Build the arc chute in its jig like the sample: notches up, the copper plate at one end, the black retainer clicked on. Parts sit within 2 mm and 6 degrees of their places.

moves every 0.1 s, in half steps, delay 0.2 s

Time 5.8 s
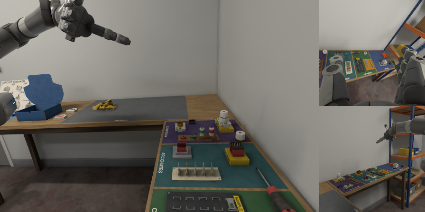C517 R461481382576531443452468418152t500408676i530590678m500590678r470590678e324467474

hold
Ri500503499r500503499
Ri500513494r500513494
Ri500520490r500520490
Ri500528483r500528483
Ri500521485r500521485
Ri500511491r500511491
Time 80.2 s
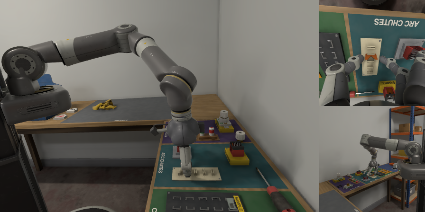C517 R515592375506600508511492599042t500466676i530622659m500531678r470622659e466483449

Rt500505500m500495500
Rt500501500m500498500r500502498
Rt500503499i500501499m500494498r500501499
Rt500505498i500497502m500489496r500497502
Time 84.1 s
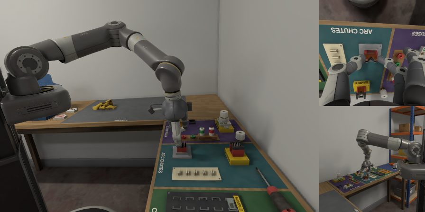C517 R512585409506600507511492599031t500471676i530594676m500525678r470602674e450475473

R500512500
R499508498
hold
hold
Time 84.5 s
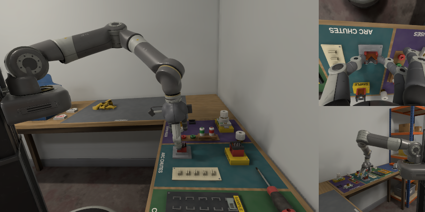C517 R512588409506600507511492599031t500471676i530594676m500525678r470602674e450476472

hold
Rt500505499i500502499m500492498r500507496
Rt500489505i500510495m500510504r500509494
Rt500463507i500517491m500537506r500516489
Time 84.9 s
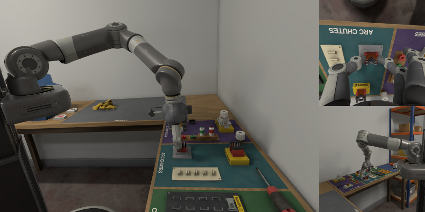C517 R512588408506600507511492599031t500471676i530594676m500525678r470602674e451477472

Rt500447502i500522487m500545504r500513491
Rt500451497i500517489m500549497r500517487
Rt500468494i500513490m500534494r500510491
Ri500508493r500505495
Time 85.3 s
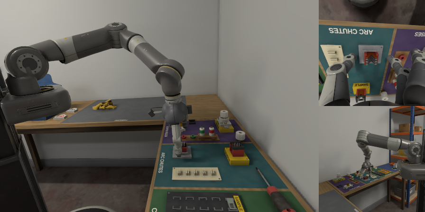C517 R512588408506600507511492599107t500433682i530614665m500563684r470616665e451477472

Rt500491497r500505496
Rt500493497r500503497
R500490500t500505498m500493499r500505495
R498474501t500511499m500489499r500504496
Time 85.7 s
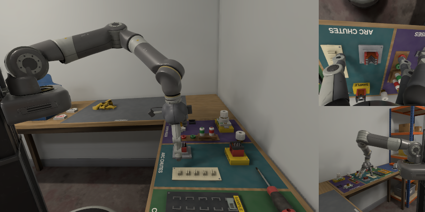C517 R512588408506600507511492599152t500409677i530624657m500589679r470620661e451477472

R501458506t500510499m500490499e488482507
R506444515t500509499m500490499
R511446533t500508500m500489500
R519462551498500501500t500507500m500488500
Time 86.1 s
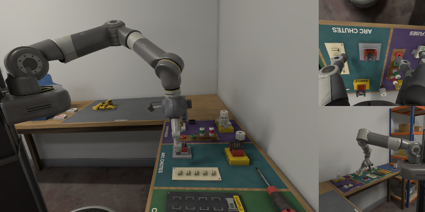C517 R512581409506600507511492599135t500419676i530624657m500578678r470620661e449474473

R525480566t500507500m500488500
R528492572499500503500t500507500m500488500
R526498572497502504500t500507500m500488500
R526500572t500508500m500488500e483514523
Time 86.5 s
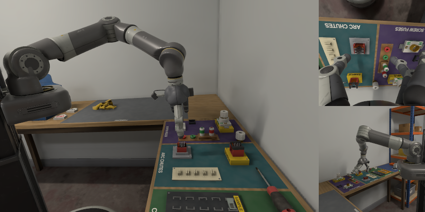C517 R516574421506600506511493599112t500428676i530624657m500563678r470620661e443469477

R526502572498500501500t500509499m500488498
R526502572t500509500m500495500
R526500572499500503500t500510500m500495498
R526498572t500510500m500496497
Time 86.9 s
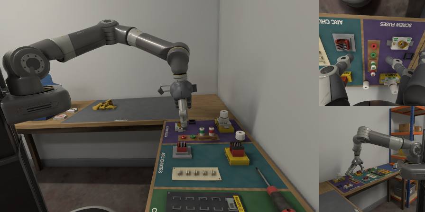C517 R521574435504600504512495599091t500435676i530624657m500550678r470620661e440471481

R528500572498500501500t500510500
R525500571t500509498m500499499
R526500572500502500500t500501500m500498500
R528500572498502501500t500503500i500497503m500493499r500503498
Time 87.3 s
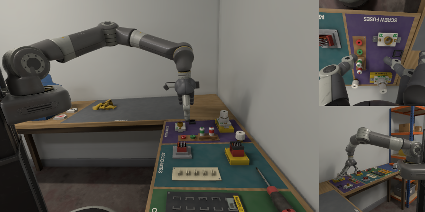C517 R528574453502600502512497599073t500447676i530624657m500544674r470620661e438473483

R527500570499500503500t500503500i500501500m500499500r500505495e507522501
R525500571t500506499i500499501m500497499r500504497
R525506571500500500500t500503497i500501499m500504500r500503497
R526516568498500501500
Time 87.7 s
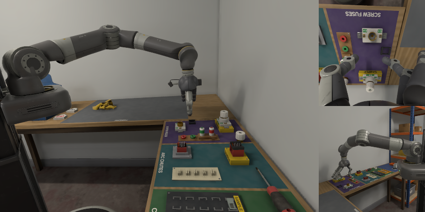C517 R534574469501600501513499599066t500451676i530624657m500540674r470622659e439477484

R522534557
R516554537
R507562521
R502554508
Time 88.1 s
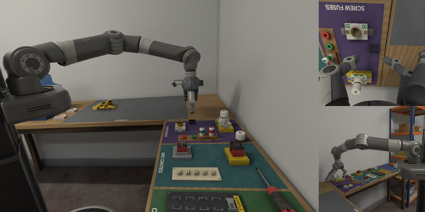C517 R539580483500600500513500599066t500454673i530624657m500543674r470624657e443483483

R501540502
R499528498
R499516498
R500510500500500500500
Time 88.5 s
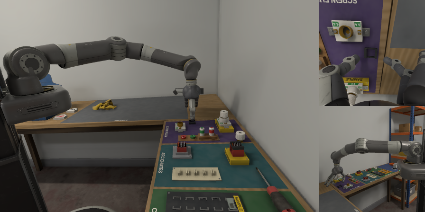C517 R539590484500600500513500599067t500453673i530624657m500543674r470624657e445491482

R500506500
hold
R500500500
hold
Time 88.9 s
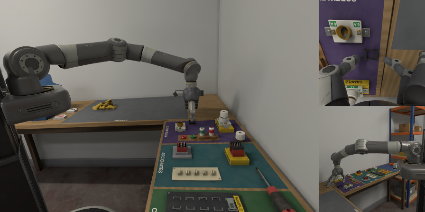C517 R539593484500600500513500599067t500453673i530624657m500543674r470624657e445492482

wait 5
R500510500t500505492m500495492
R497520499
R497528499t500505492m500496492
R497530499t500503495m500496493
R499524498m500497494
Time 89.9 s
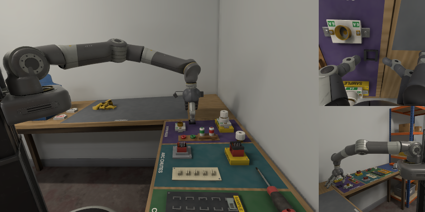C517 R539595484500600500513500599058t500457668i530624657m500539668r470624657e445494482

R500514500t500501497m500498496
R500506500t500501497
R500504500t500502498m500499499
Rt500500503i500497502m500496499r500497502
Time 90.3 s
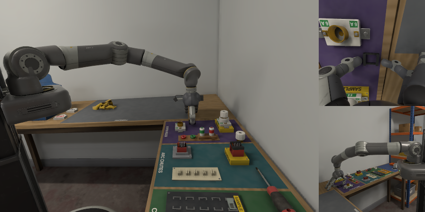C517 R539600484500600500513500599050t500462662i530624657m500535660r470624657e446497482

Rt500499502i500501500m500501500r500501500
Rt500504498i500501499m500497500
Rm500496501
Rt500505497
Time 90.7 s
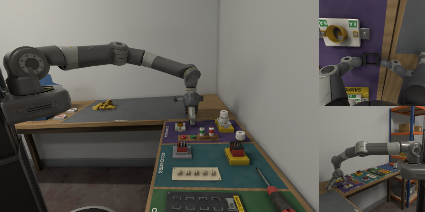C517 R539600484500600500513500599047t500462661i530623658m500533659r470623658e446497481

Rt500503499m500495500
Rt500507500m500495500
Rt500503500m500499500
Rt500502499i500499501m500497499r500498502
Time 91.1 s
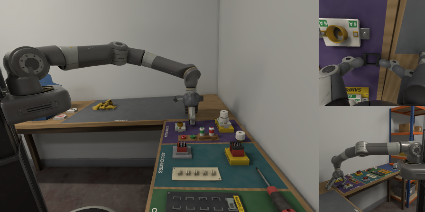C517 R539600484500600500513500599039t500467658i530624657m500529660r470625656e446497481

Rt500502498i500495504m500494497r500493506
Ri500493506r500493506
Rt500503499i500493506r500492506
Ri500493505m500495499r500492506
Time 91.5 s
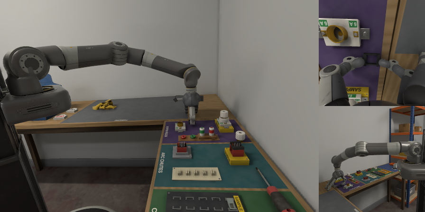C517 R539600484500600500513500599037t500468658i530623658m500528660r470623658e446497481

Ri500492506r500492506
Ri500492505r500492505
R500500500i500494504r500494504
R500488500i500495503r500496503
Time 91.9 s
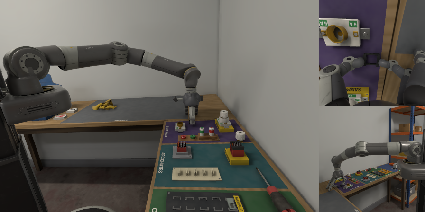C517 R539600484500600500513500599036t500468658i530614665m500527660r470613666e446497481

R499470498
R498440492t500505499i500496502m500494498r500497502
R494422481t500505498i500494503m500493497
R484434450i500494504r500497502e481452511
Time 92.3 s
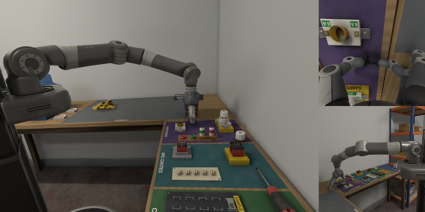C517 R539597484500600500513500599036t500468658i530607669m500527660r470607670e446495482

R475460420t500505498i500494503r500496502
R469482405500498500500i500494503r500496502
R469494401i500494503r500496502
R468500399r500496502
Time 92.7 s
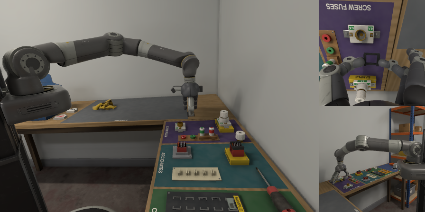C517 R535584474500600501513499599035t500469658i530601673m500527660r470604672e442484484

R470502398
R468500399t500504499i500501500m500495499e509494491
R469500401498498501500t500503499i500503498m500496499r500500499
R469500401t500503500i500503499m500497500r500500499
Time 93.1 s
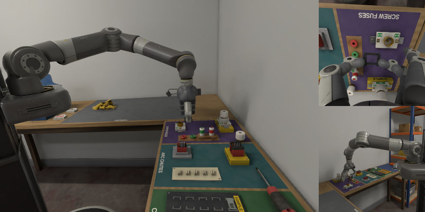C517 R528583452501600501512499599030t500471657i530595676m500524658r470599675e441479483

R476500418t500503501i500528481m500497502r500527482
R487500459t500504501i500527482
Rt500504501m500497502
R500500504t500505500m500496500
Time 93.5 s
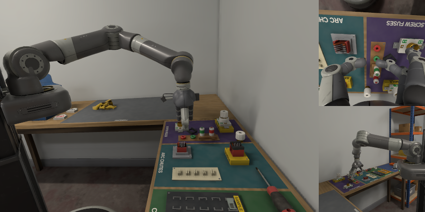C517 R522583431501600501511499599022t500474657i530604671m500519658r470605671e444477480

Rt500505500m500495500
Rt500504500m500495500
Rt500504500m500495500
Rt500504500m500495500
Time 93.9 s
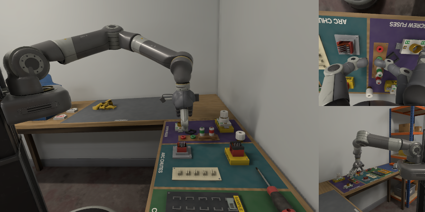C517 R522583430500600500511500599013t500479658i530624657m500515660r470625657e444477480

Rt500504500m500495500
Rt500505499m500496500
Rt500505499m500497500
Rt500505500
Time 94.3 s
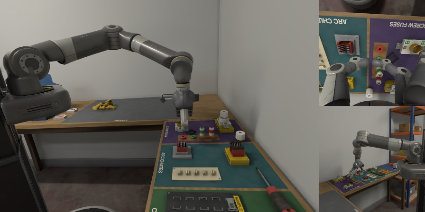C517 R522583430500600500511500599003t500483658i530624657m500510660r470625657e444478480

Rt500505500
Rt500500499
Rt500501498i500496503m500496498r500498502
Rt500501498i500493506r500495504
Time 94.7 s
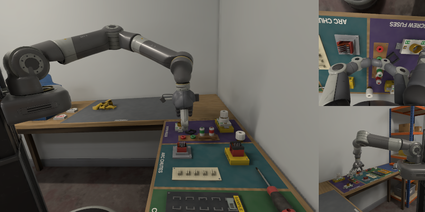C517 R522583430500600500511500599000t500488659i530624657m500508661r470625657e444478480

Ri500493506m500496498r500494505
Rt500502499i500494505r500495504
Ri500493505r500494505
Rr500494505
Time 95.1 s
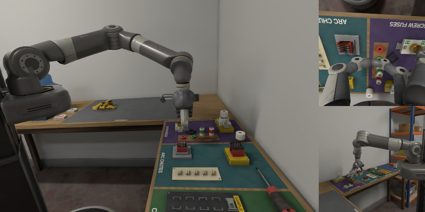C517 R522583430500600500511500599000t500487658i530619662m500507660r470620661e444478480

R501500502500502500500t500501499m500498498r500496503
R506500511500510500500t500494501i500503498m500506500r500501499
R510500522500520500500t500483502i500509493m500519501r500508493
R513500532500530500500t500479501i500512491m500525500r500511491
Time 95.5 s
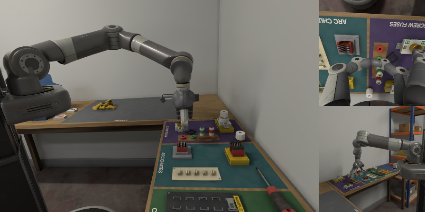C517 R522583430500600500511500599000t500487658i530613666m500507660r470615665e444478480

R516500534498534501500t500482501
R517502536498536501500
R517502536498536501500t500495500
R516502537500534500500
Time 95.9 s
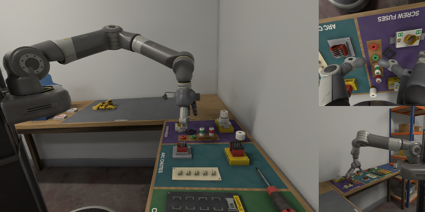C517 R524583436500600500532500595037t500469659i530624658m500529660r470624658e444478480

R515504535500534500500t500500499
R516506534500536500500
R516510534500536500500
R516520534498534501500
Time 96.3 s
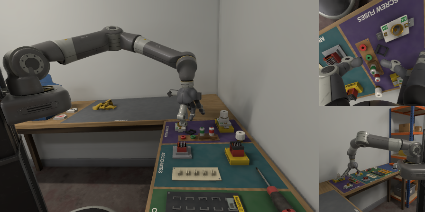C517 R528584444499600499556501583045t500464659i530625657m500533660r470625657e443479481

R514528529498530501500
R509532516500518500500
R503528505e505524502
R501518502
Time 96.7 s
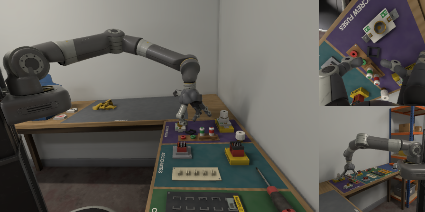C517 R531588452498600498576503565045t500465658i530625657m500533660r470625657e445483480

R498510501
R500504500
R500502500
R500502500
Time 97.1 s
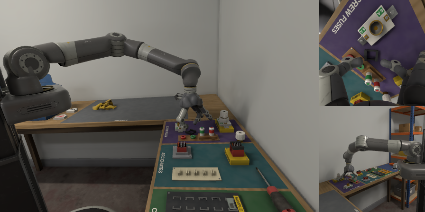C517 R532593452498600498578503563045t500465658i530625657m500533660r470625657e446486481

hold
hold
hold
hold
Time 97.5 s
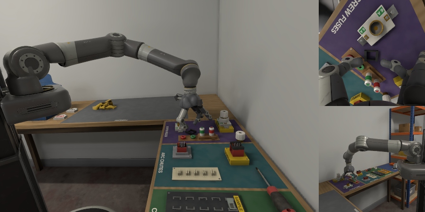C517 R532593452498600498577503563045t500465658i530625657m500533660r470625657e446487481

R500508500t500498500m500502500
R500518500500498500500
R499526498
R499528498
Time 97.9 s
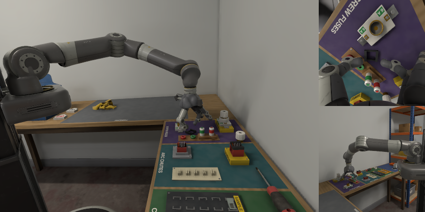C517 R532594452498600498577502563045t500465658i530625657m500533660r470625657e446487481

R500520500
R501510502
R500506500
hold
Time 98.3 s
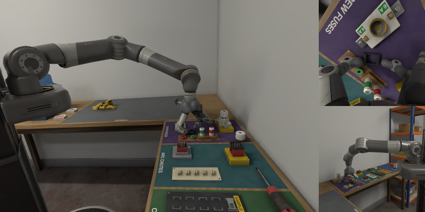C517 R532599452498600498577503564048t500463658i530625657m500535660r470625657e446490480

R500502500
Rt500504500m500496500
Rm500495500
Rt500504500m500495500
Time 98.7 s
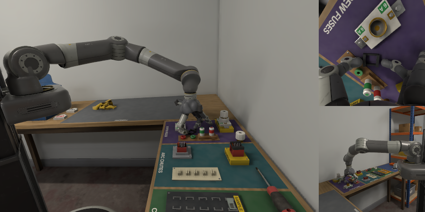C517 R532600452498600498577503564048t500463658i530625657m500535660r470625657e447491480

Rt500506500m500495500
Rt500506500m500495500
Rm500495500
Rt500500499i500499501m500497499r500499501
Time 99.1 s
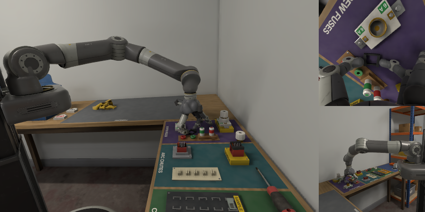C517 R532600452498600498577503564038t500468658i530625657m500529660r470625657e447491480

Rt500502498i500496503m500495497r500496503
Ri500494505r500494506
Rt500504498i500493506m500495498r500493506
Ri500492506m500495499r500492506
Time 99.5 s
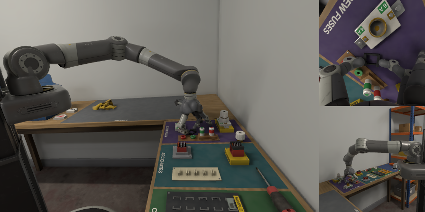C517 R532600452498600498577503564036t500469658i530622659m500528659r470622659e447491480

Ri500492506m500494499r500492506
Rt500505498i500492506m500493498r500492506
R500498500i500492505r500492505
R499488498i500492505r500492505
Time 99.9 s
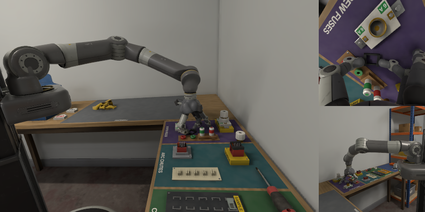C517 R532600452498600498577502564036t500469658i530614666m500528660r470613666e447491480

R499472498501498502500
R497446495501494502500i500492504r500493504
R494426485500490500500i500493504r500493504
R486436466500478500500i500493503
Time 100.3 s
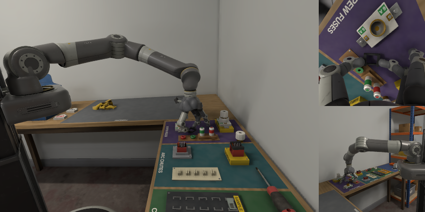C517 R532596452498600499576502565036t500469658i530606671m500528660r470606671e446488480

R480458451498468501500i500494503r500496502
R478480439498464501500e497488499
R477494437500464500500e501496497
R474500435500464500500i500498501r500498501e504500495
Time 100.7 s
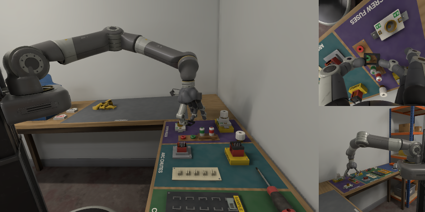C517 R528584444499600498563502578036t500469658i530597675m500528660r470599675e444479480

R474500435498466501500e505494493
R475500434498466501500e509498491
R475500434498464501500
R474502432498464501500
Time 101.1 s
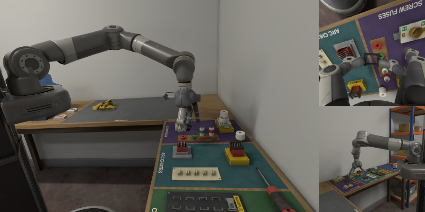C517 R523583431499600498542502591036t500469658i530595676m500528660r470598675e445478479

R473504433498468501500
R475508438500478500500
R480512451500490500500
R488512470
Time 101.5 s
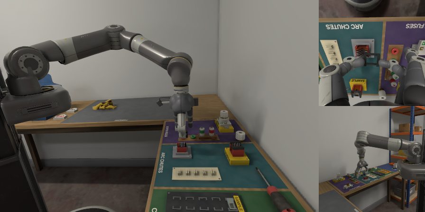C517 R518584416499600497517503599036t500469658i530595676m500528660r470597676e447478477

R495510487
R498508496
R499506498
R500502500500498500500
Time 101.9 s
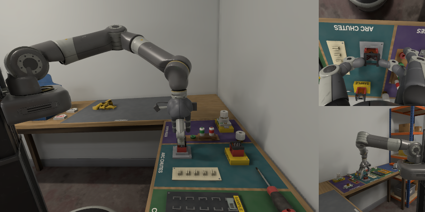C517 R515586409499600498512502599036t500469658i530595676m500528660r470597676e450479474

hold
hold
hold
R499504498504500498500
R498508496505498497500
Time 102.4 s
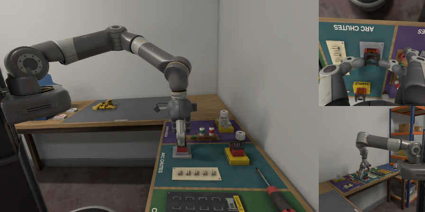C517 R515587409499600498511502599036t500469658i530595676m500528660r470597676e450479474

R498508496
R499508498
R500508500
R500508500
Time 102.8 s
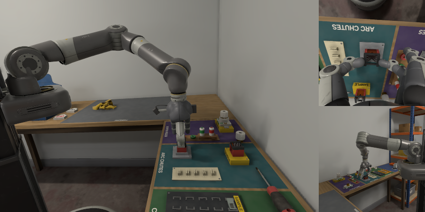C517 R515588408501600500510500599036t500469658i530595676m500528660r470597676e451479473

R500506500
R500506500
hold
hold
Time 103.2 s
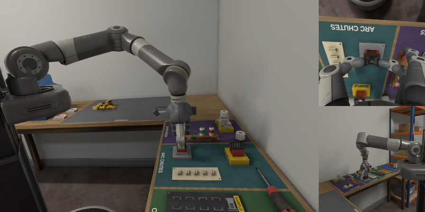C517 R515590408501600500510500599036t500469658i530595676m500528660r470597676e451480473

hold
Rt500502499m500497499
Rt500500501m500499500
Rt500498500m500502500
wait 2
Ri500511494r500510494
R500498500i500517491m500501500r500517490
R500494500i500520488r500516490
